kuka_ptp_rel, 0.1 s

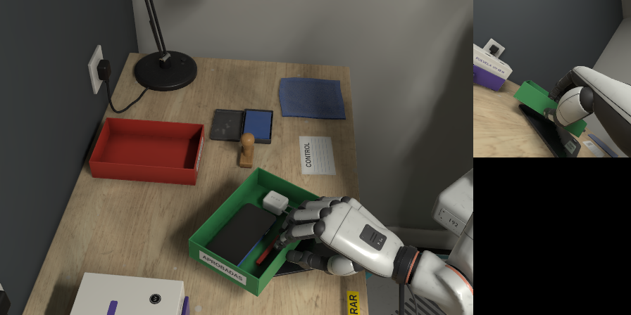R joints -12 26 133 115 -101 11, 544 -179 969, 27 -71 -65, 21 -61 76, 9, tips 22 47 176, 30 79 177, 6 74 177, -18 77 173, -39 82 154. Torso joints 514. Camera 1022 241 1797, -46 -55 -69, -77 64 1

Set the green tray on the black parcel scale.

PTP_REL {A1 -0.92, A2 0.76, A3 0.29, A4 1.01, A5 -0.51, A6 1.26}
GRIP(0.0)
